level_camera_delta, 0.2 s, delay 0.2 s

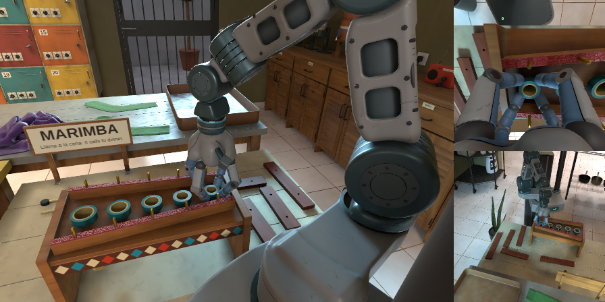R -28 392 503, -1 100 1, -89 -1 46, 35, tips 0 -26 156, 27 0 157, 0 27 157, -27 0 157. Base. Camera 1302, 1 49 87, 100 -2 0

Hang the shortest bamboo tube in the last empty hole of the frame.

R500502500500500500505t500497500i503500500m500503500r497500500 B500500500
